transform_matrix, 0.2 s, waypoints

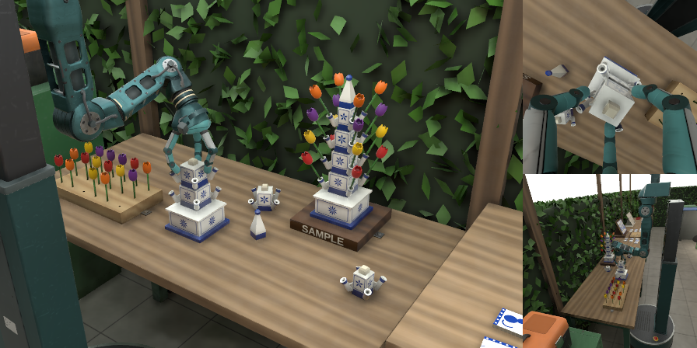R 323 -112 182, -11 -10 -99, -3 99 -9, 71, tips 0 -43 153, 39 23 152, -37 22 152. Base. Camera -643 -1071 836, 71 54 -45, 60 -80 -1
matrix: -0.994 -0.034 -0.108 0.323 -0.023 0.995 -0.097 -0.112 0.110 -0.094 -0.989 0.182; gripper: 0.071; thumb: 0.000 -0.043 0.153; index: 0.039 0.023 0.152; middle: -0.037 0.022 0.152
base: 0.000 0.000 0.000

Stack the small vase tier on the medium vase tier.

matrix: -0.994 -0.034 -0.107 0.330 -0.023 0.995 -0.098 -0.113 0.110 -0.094 -0.989 0.218; thumb: 0.000 -0.042 0.152; middle: -0.038 0.022 0.152
base: 0.000 0.000 -0.001
